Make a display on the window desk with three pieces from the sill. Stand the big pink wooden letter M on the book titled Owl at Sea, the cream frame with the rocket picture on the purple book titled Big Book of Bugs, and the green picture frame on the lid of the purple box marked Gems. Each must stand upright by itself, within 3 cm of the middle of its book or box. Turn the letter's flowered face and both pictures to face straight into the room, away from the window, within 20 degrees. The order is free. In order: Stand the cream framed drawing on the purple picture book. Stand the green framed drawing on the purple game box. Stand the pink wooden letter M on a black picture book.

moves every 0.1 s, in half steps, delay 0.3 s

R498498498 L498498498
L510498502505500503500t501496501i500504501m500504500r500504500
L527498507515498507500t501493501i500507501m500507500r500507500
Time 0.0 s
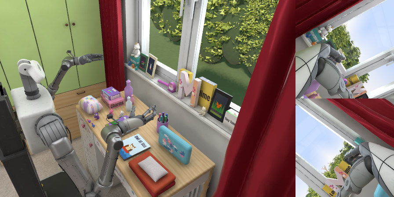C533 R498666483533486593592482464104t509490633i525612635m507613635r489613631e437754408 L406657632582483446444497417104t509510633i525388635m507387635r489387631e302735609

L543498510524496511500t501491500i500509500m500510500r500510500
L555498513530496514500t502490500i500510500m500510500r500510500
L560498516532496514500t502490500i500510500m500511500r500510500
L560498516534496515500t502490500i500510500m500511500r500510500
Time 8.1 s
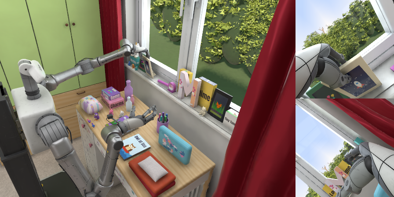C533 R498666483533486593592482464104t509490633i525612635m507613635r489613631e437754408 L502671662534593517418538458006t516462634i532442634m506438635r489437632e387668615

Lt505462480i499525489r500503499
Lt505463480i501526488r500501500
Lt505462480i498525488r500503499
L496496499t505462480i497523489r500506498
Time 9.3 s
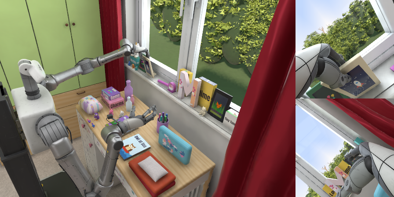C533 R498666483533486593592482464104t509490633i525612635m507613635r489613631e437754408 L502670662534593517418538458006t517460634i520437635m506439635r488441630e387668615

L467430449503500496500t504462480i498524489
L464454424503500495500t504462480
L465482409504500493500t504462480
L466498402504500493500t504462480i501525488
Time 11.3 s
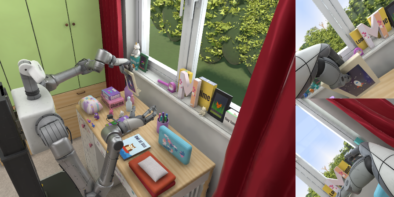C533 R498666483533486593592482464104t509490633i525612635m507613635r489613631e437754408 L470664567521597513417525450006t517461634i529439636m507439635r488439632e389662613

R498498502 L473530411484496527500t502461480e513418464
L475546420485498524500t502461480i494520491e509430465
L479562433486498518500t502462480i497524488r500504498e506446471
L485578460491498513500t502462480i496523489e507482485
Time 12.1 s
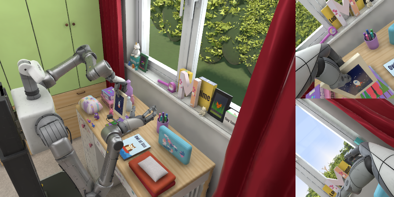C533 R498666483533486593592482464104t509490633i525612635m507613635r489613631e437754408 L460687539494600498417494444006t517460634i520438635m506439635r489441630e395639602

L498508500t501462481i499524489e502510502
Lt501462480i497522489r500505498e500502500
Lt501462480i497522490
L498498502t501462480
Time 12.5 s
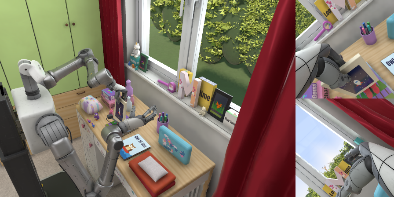C533 R498666483533486593592482464104t509490633i525612635m507613635r489613631e437754408 L461695538494600497417493444006t517461634i524439635m507439635r489439631e396644603

L500508502495504503500t501461480i494520491
L502520502493506507500t502461480i493517492m499510496
L504526503495506507500t502461480i494520491
L502528502495504503500t502462480i497523489
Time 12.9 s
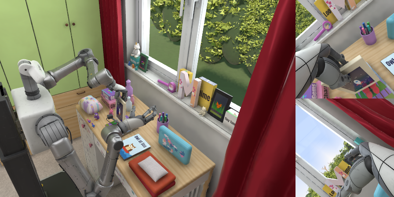C533 R498666483533486593592482464104t509490633i525612635m507613635r489613631e437754408 L461696538493600496417492446006t517461634i527439635m507439635r488439631e396645603

L498522500498502502500t501462480
L496516501t501462480i500525488r500503499
L496508499t501462480
Lt501462480
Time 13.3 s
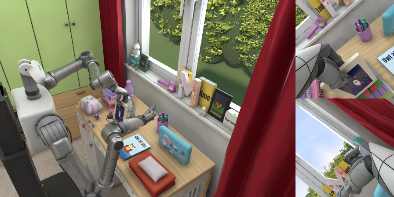C533 R498666483533486593592482464104t509490633i525612635m507613635r489613631e437754408 L461702538489599493415487449006t517460634i520438635m506439635r488442630e396649604

L498500500t501462481i498523489
Lt501462481
Lt500471487i498518492m500507496r500503499
Lt499490497i500506498m500503499r500501500
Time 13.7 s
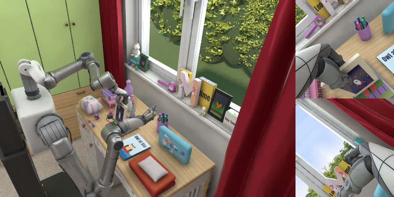C533 R498666483533486593592482464104t509490633i525612635m507613635r489613631e437754408 L461703538489599493415487449006t517461634i522438635m506439635r488440631e396650604

Lt500501500i501500500m500499500r500499500
Li501499500
Lm500499500r500499500
Lt500500499i500499500m500499500r500498500
Lt500502500i500497500m500497500r500497500
Lt499506500i500493500m500494500r500492500
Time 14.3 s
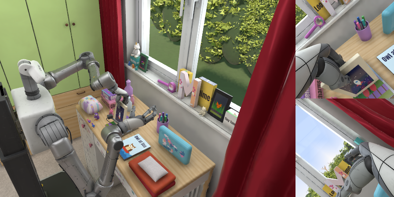C533 R498666483533486593592482464104t509490633i525612635m507613635r489613631e437754408 L461704538489599493415487449010t516463634i523436636m506437635r488439631e396650604

Lt499509500i501491500m500491500r500490500
Lt498510500i501490500m500489500r500489500
Lt498510500i501490500m500489500r500489500
Lt498510500i501490500m500489500r500489500
Lt498510500i500490500m500490500r500489500
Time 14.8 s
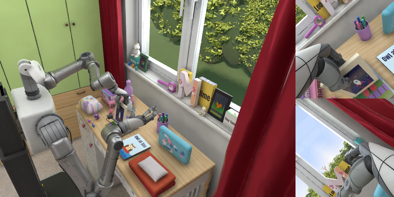C533 R498666483533486593592482464104t509490633i525612635m507613635r489613631e437754408 L461704538489599493415487449026t515470634i524428636m506430635r488430631e396650604

Lt498510500i500490500m500490500r500489500
Lt498510500i500489500m500489500r500489500
Lt498511500i500489500m500489500r501489500
Lt498511500i500489500m500489500r501489500
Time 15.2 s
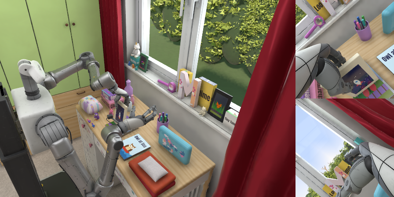C533 R498666483533486593592482464104t509490633i525612635m507613635r489613631e437754408 L461704538489599493415487449052t513483634i525415636m506415635r488415631e396650604

Lt498511500i500490500m500490500r500489500
Lt498510500i500490500m500490500r500490500
Lt498510499i500493500m500489500r500490500
Lt499508499i500494499m500491500r500492500
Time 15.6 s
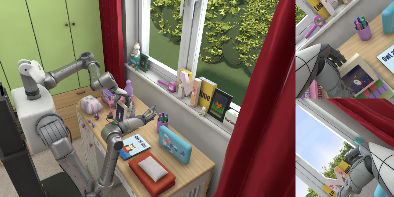C533 R498666483533486593592482464104t509490633i525612635m507613635r489613631e437754408 L461704538489599493415487449080t511497634i525400636m506401635r489401631e396650604

Li500496499r500495500
Li500497499
hold
L498494502
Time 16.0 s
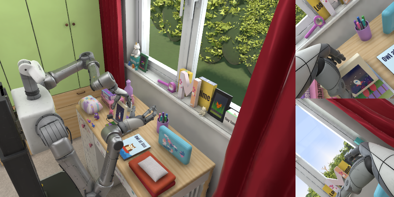C533 R498666483533486593592482464104t509490633i525612635m507613635r489613631e437754408 L461704538489599493415487449104t509510633i525389635m506388636r489388632e396650604

L501468504
L507438507
L510414510
L511400516500500498500
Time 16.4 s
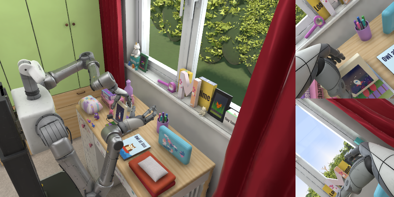C533 R498666483533486593592482464104t509490633i525612635m507613635r489613631e437754408 L461703539489599493415487449104t509510633i525388635m506387636r489387632e396649604

L508406540506500489500
L505426568512500482500e456466526
L500454592515500474500
L498480604518500471500
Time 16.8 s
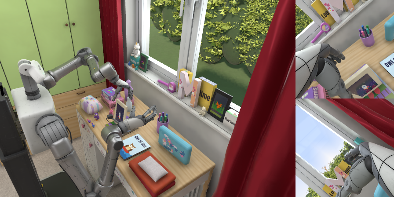C533 R498666483533486593592482464104t509490633i525612635m507613635r489613631e437754408 L465681544492600495415491448104t509510633i525388635m506387636r489387632e392639604

L497492607518500469500
L497494607519500467500
L495496607518500469500
L495496607518500469500e426534545
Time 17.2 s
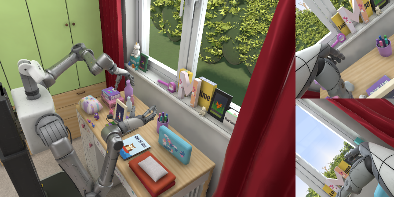C533 R498666483533486593592482465104t509490633i525612635m507613635r489613631e437754408 L466674566513599507415515449104t509510633i525388635m506387636r489387632e378639616

L497498607518500471500
L497498607516500473500
L497500609515498476500
L499502610512498478500e438540524
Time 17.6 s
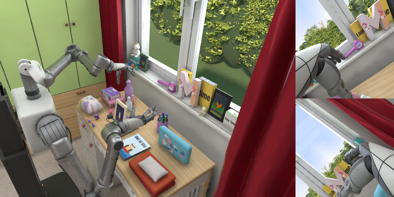C533 R498666483533486593592482465104t509490633i525612635m507613635r489613631e437754408 L467673587533593519421538452104t509510633i525388635m506387636r489387632e361647626

L499504608512498480500e443536519
L499504610512498482500e446532516
L501504610509498485500e453530513
L501504608507498487500e464528509
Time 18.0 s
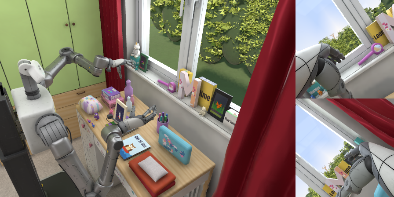C533 R498666483533486593592482465104t509490633i525612635m507613635r489613631e437754408 L468673612547583529429555456104t509510633i525388635m506387636r489387632e347655632

L501506610506498489500e472528507
L501506610504498491500e481526504
L501506608504496493500e487522504
L503506609504496493500e500522502
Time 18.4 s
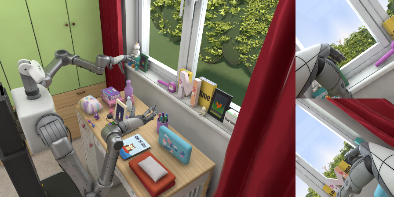C533 R498666483533486593592482464104t509490633i525612635m507613635r489613631e437754408 L469673639555576535436565460104t509510633i525388635m506387636r489387632e338660634

L503506607504498493500
L502508602504498493500
L501506586504498493500
L500504563503498495500
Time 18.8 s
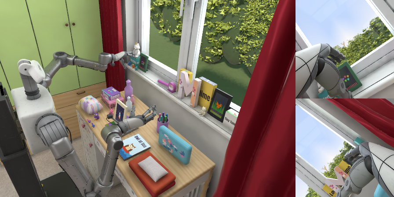C533 R498666483533486593592482464104t509490633i525612635m507613635r489613631e437754408 L469675661557573538440569460104t509510633i525388635m506387636r489387632e336664634

L500500531
L500498508
hold
hold
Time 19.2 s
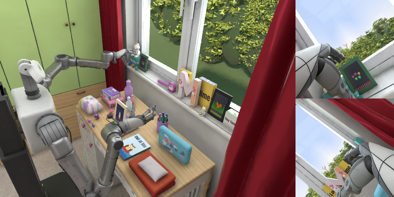C533 R498666484533486593592482464104t509490633i525612635m507613635r489613631e437754408 L470676678559570540442572461104t509510633i525388635m506387636r489387632e338668634

L498498498
hold
hold
L501498496
hold
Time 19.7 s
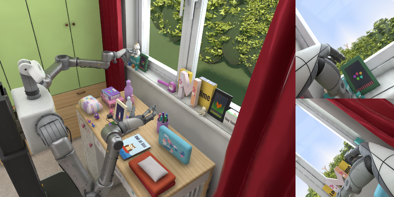C533 R498666483533486593592482464104t509490633i525612635m507613635r489613631e437754408 L470676678559569541443572461104t509510633i525388635m506387636r489387632e338669634

L498498498
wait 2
Lt502486501i500501501
Lt504476503
Lt506462502i500500501
Lt506463498i500499500
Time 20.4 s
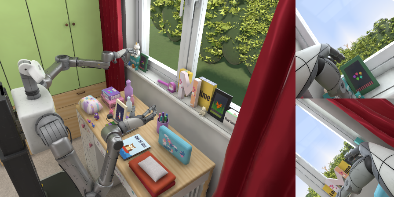C533 R498666483533486593592482464104t509490633i525612635m507613635r489613631e437754408 L470676678559569541443572461104t509510633i525388635m506387636r489387632e339669634

Lt507463493
Lt506467490
Lt504477492
hold
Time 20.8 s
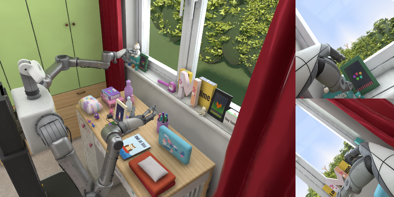C533 R498666483533486593592482464104t509490633i525612635m507613635r489613631e437754408 L470676678559569541443572461057t517460633i525388635m506387636r489387632e339669634

hold
L518498512
L538500526
L552502535e567504489
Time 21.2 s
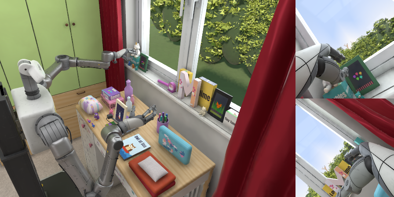C533 R498666483533486593592482464104t509490633i525612635m507613635r489613631e437754408 L470676678559569541443572461034t521438625i525388635m506387636r489387632e339669634

L557500540
L561500543
L559502542
L548510534
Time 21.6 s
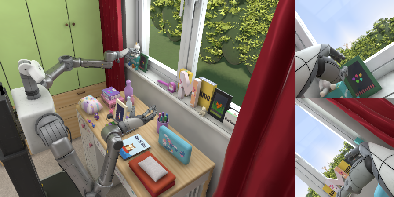C533 R498666484533486593592482464104t509490633i525612635m507613635r489613631e437754408 L481677686559570540442572461034t521438625i525388635m506387636r489387632e352669632

L534518523502500498500
L518524512
L504524503
L498514500
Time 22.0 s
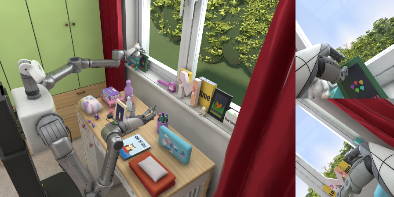C533 R498666483533486593592482464104t509490633i525612635m507613635r489613631e437754408 L491679693559570540442571461034t521438625i525388635m506387636r489387632e368672626

hold
hold
Li500502501
L496498497i500503501
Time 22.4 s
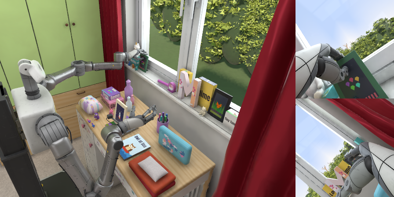C533 R498666483533486593592482464104t509490633i525612635m507613635r489613631e437754408 L493683694560569540443572461035t521438625i525387634m506387636r489387632e370676625

L493496495i499505502
L489496492
L480496488
L473498482i500502500
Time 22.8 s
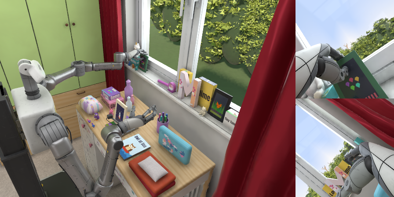C533 R498666483533486593592482464104t509490633i525612635m507613635r489613631e437754408 L493683694560569540443572461034t521438625i525388635m506387636r489387632e369676626

L471498482i501502501
L473496480i501505502
L475496481i501507502
L478496486e474484507
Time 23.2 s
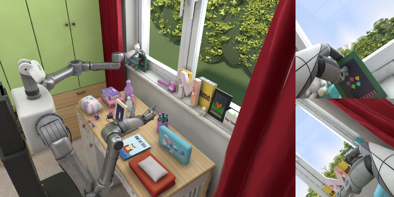C533 R498666483533486593592482465104t509490633i525612635m507613635r489613631e437754408 L488682691560569541443572461033t521438625i525389635m506387636r489387632e361676629

L480498488i500501500e482486509
L482500488i500493498e481496504
L489502492i499490497
Li498491497
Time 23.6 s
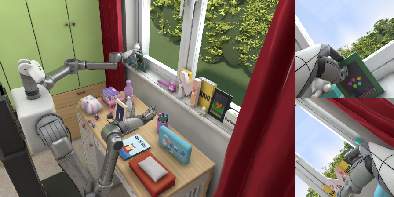C533 R498666483533486593592482464104t509490633i525612635m507613635r489613631e437754408 L482681687560569541443573461030t521438625i525395637m506387636r489387632e354674631

Li500495498
Li501500500
hold
Li501500500
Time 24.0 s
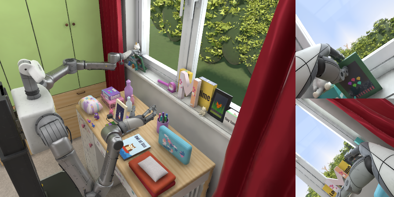C533 R498666483533486593592482464104t509490633i525612635m507613635r489613631e437754408 L482682686560569540443572461035t521438625i524386634m506387636r489387632e353674632

L502496502497500505500t494529509i500503501m500503500r500503500
L511494506491500513500i500506500m500507500r500507500
L516494509489500516500i500509500m500510500r500509500
L516494509488500520500t498509501i500509499m500510499r500510500
L516494511486500520500t499507500i500509500m500510500r500510500
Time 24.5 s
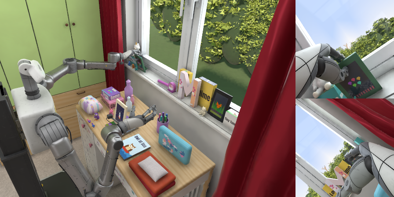C533 R498666484533486593592482464104t509490633i525612635m507613635r489613631e437754408 L482681687558572539441570460047t518452631i525390636m506389635r489389632e355669631

L516492511486498520500t499507500i500509500m500510500r500511500
L511490506491498515500t499509500i500510500m500511500r500511500
Lt498510500i500511500m500511500r500510500
Lt499509500i500511500m500511500r500510500
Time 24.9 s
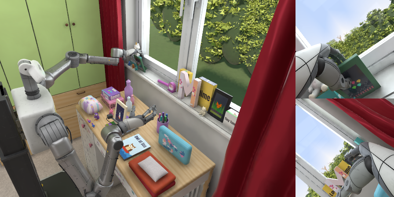C533 R498666483533486593592482464104t509490633i525612635m507613635r489613631e437754408 L487682690546584529431554453051t515471634i525405636m506404635r489404632e365653626

L496498501i500511500m500511500r500510500
Li500510500m500511500r500511500
Lt500501500i500510500m501510500r500511500
Li500507500
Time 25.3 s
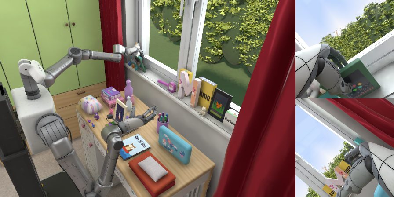C533 R498666483533486593592482464104t509490633i525612635m507613635r489613631e437754408 L487681690543586528429552452049t513482634i525417636m506417635r489416632e368650624

Lt501490499i500503499m500499499r500503500
Lt502475495i499508497m499501498
Lt503463489i498515494m499506497
Lt504465487i498519493m500512497r500502500
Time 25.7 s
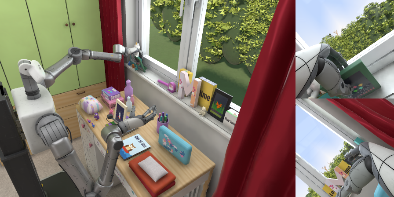C533 R498666483533486593592482464104t509490633i525612635m507613635r489613631e437754408 L487681690543586529429552452039t513483634i525428636m507428635r489428632e368650624

L496498497t501477491i498516495m500512498r500505500
Lt501480492i498518494r500507500
Lt501478490i498521492m500511497r500508500
Lt502475489i498522492m500511497r500506498
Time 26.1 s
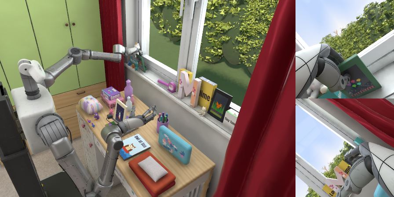C533 R498666483533486593592482464104t509490633i525612635m507613635r489613631e437754408 L487681690543586529429552452007t518457629i524435633m506433633r489429632e368650624

Lt502473487m500511496r500507498
L498500498t502472487i498521491
Lt503469485i500523490m499510496r500502499
Lt503469485r500501500
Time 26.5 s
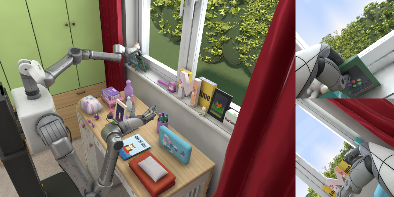C533 R498666483533486593592482464104t509490633i525612635m507613635r489613631e437754408 L487681690543586529429552452006t517460631i521438634m507437634r489437631e368650624

Lt503469485
Lt503469485
L495484495t503469485
L489458492t503469485
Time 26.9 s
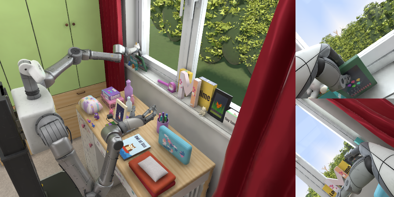C533 R498666483533486593592482464104t509490633i525612635m507613635r489613631e437754408 L487681690543586529429552452006t517460632i523438635m506438634r489437631e368650624

L477436481t503469484r500503499e482452497
L464424464t503469484e461444500
L451436450500500502500t503469484e439456508
L440466433t503469484e421476517
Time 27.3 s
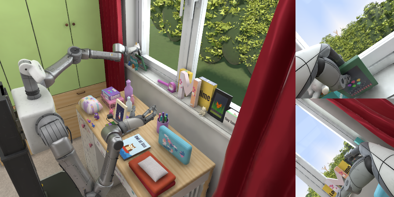C533 R498666484533486593592482464104t509490633i525612635m507613635r489613631e437754408 L486675690543586529429552452006t517460632i523438635m506438635r489437632e365644624

L434486424498500502500t503469484e415482516
L432498421t503469484r500502499e420486511
L434500420497500505500t503469484m500510495
L434500420494500509500t502469484
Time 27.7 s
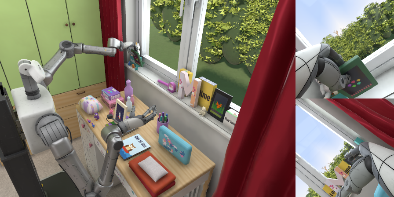C533 R498666483533486593592482465104t509490633i525612635m507613635r489613631e437754408 L473665676542586529429551451006t517460632i523438635m506438635r489437632e347637627

L434498422492502511500t502469484i498523489
L434500422489504514500t502469484r500502500
L436502422486504518500t502469484e456470487
L436502422484502521500t502468484e464466485
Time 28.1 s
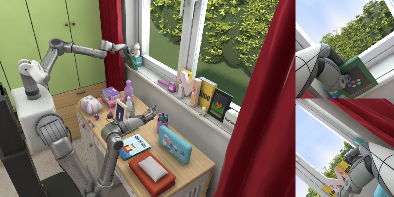C533 R498666483533486593592482465104t509490633i525612635m507613635r489613631e437754408 L459665659539588527427547450006t517460632i523439635m507438635r489437632e331634628

L436504422481504525500t502468484m499511495r500504499e468470486
L438506423478506526500t502468484e474474487
L439512425480504527500t503468484e480478488
L441522427480504527500t503468484e486484489
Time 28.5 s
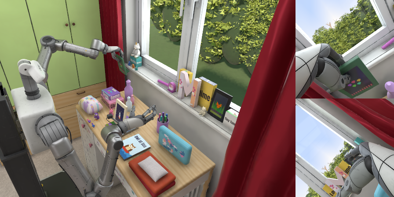C533 R498666483533486593592482464104t509490633i525612635m507613635r489613631e437754408 L444667642526595516421531447006t517460632i524439635m506438635r489436632e321628625

L452544442483504523500t503468484
L469570461489504516500t503468484
L483576480492502509500t503468484
L493564493t503468484
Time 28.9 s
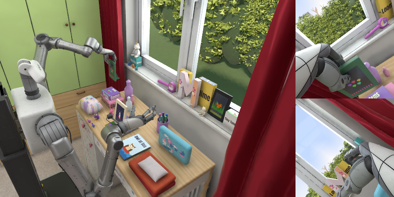C533 R498666483533486593592482464104t509490633i525612635m507613635r489613631e437754408 L433671628511599503416511447006t517460632i524439635m506438635r489437632e316626623

L496540497t503468484
L496516497500500502500t503468484r500503499
Lt503468484
Lt503468484
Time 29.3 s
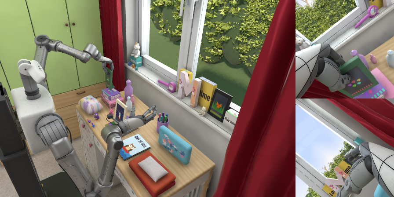C533 R498666484533486593592482464104t509490633i525612635m507613635r489613631e437754408 L429687624506600499415504447006t517460632i524439635m506438635r489437632e316630625

Lt503468484
Lt503468484
Lt503468484
L500498500t503468484
Lt503468484
Lt503468484
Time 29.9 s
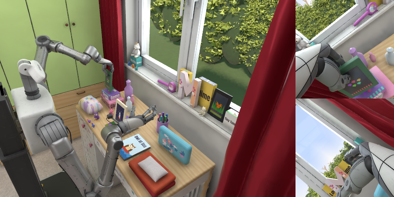C533 R498666483533486593592482464104t509490633i525612635m507613635r489613631e437754408 L429687624505600499415503447006t517460632i524439635m506438635r489437632e316630625

Lt503468484
L498496498t503468484
L498498498t503468484
L500508498502496500500t503468484r500502500
L500518500504490503500t503468484m500511494
L500524500501490504500t503468484r500503499
L500526498501494504500t503468484r500504499e516500503
